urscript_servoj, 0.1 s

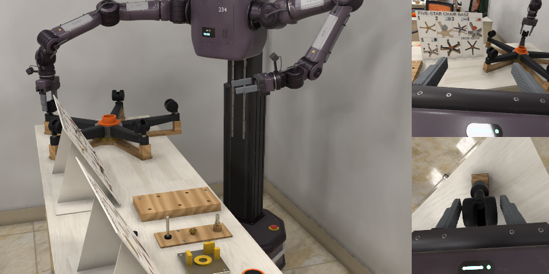R joints 91 53 -124 42 -66 24 -22, 516 -585 120, 0 0 -100, -96 -27 0, 66. L joints 6 110 -68 130 42 31 -115, 380 241 279, 61 -78 -15, -79 -61 -2, 110. Torso joints 749. Base. Camera 2087 1228 735, -80 -52 -31, -55 84 0
servoj([1.5914, 0.9327, -2.1695, 0.7273, -1.1602, 0.4275, -0.3889]) # right
rq_move(103) # right
servoj([0.1096, 1.9158, -1.1861, 2.2626, 0.7332, 0.5424, -2.0088]) # left
rq_move(0) # left
set_torso([0.749])
set_base([0.000, 0.000, 0.0000])

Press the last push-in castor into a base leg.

servoj([1.6748, 0.9579, -2.1721, 0.7576, -1.2357, 0.4148, -0.4194]) # right
rq_move(10) # right
set_base([0.000, 0.000, 0.0001])
